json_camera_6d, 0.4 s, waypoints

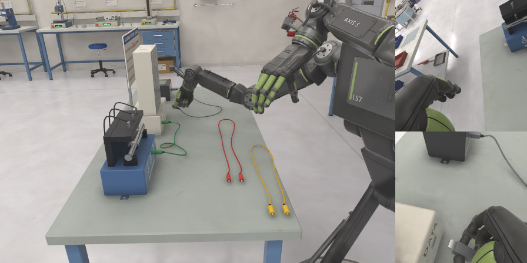R -112 -106 1513, -49 86 16, 11 -12 99, 5, tips 18 31 106, 18 57 108, 7 45 62, -10 43 56, -22 42 51. L 188 -71 764, 4 91 41, 91 -20 36, 96, tips 15 12 123, 21 -106 124, 4 -106 125, -13 -107 122, -28 -104 102. Base. Camera 1446, -3 -91 -41
{"right": {"position": [-0.112, -0.106, 1.513], "rotation": [-0.868, -0.496, 0.034, 0.109, -0.123, 0.986], "gripper": 0.005, "thumb": [0.018, 0.031, 0.106], "index": [0.018, 0.057, 0.108], "middle": [0.007, 0.045, 0.062], "ring": [-0.010, 0.043, 0.056], "little": [-0.022, 0.042, 0.051]}, "left": {"position": [0.188, -0.071, 0.764], "rotation": [-0.405, -0.365, 0.838, 0.914, -0.197, 0.356], "gripper": 0.096, "thumb": [0.015, 0.012, 0.123], "index": [0.021, -0.106, 0.124], "middle": [0.004, -0.106, 0.125], "ring": [-0.013, -0.107, 0.122], "little": [-0.028, -0.104, 0.102]}, "base": [0.000, 0.000, 0.000]}

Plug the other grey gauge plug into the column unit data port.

{"right": {"position": [-0.079, -0.101, 1.522], "rotation": [-0.897, -0.433, -0.086, 0.047, -0.288, 0.956], "gripper": 0.000, "thumb": [0.017, 0.033, 0.105], "index": [0.019, 0.050, 0.105], "middle": [0.007, 0.045, 0.063], "ring": [-0.010, 0.043, 0.056], "little": [-0.021, 0.041, 0.052]}, "left": {"position": [0.189, -0.071, 0.764], "rotation": [-0.405, -0.365, 0.838, 0.914, -0.197, 0.356], "gripper": 0.096, "thumb": [0.015, 0.012, 0.123], "index": [0.021, -0.106, 0.124], "middle": [0.004, -0.106, 0.125], "ring": [-0.013, -0.107, 0.122], "little": [-0.028, -0.104, 0.102]}, "base": [0.000, 0.000, 0.000]}
